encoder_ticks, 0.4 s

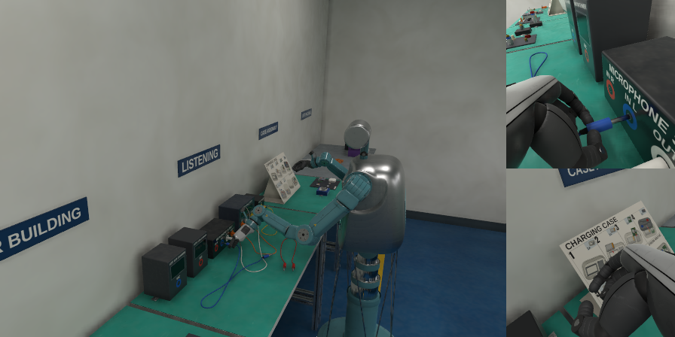R joints 12 48 11 131 25 -75 102, 521 -382 1086, 73 42 -55, 50 -87 0, 7, tips 18 31 106, 18 63 108, 6 44 74. L joints 41 11 -26 74 -24 -89 121, 629 307 855, 55 3 -84, 5 -100 0, 2, tips 18 -35 106, 18 -58 108, 7 -45 63. Torso joints 315. Base. Camera -94 1818 1710, 36 -90 -26, -93 -38 1
2190,2598,2169,3537,2338,1198,3209,7,18,31,106,18,63,108,6,44,74,2512,2175,1757,2893,1780,1038,3425,2,18,-35,106,18,-58,108,7,-45,63,315,0,0,2048

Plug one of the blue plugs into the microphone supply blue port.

2190,2598,2169,3537,2338,1199,3209,8,18,31,107,18,63,108,5,44,74,2519,2171,1758,2882,1779,1043,3425,0,19,-41,103,19,-53,106,7,-45,63,315,0,0,2048
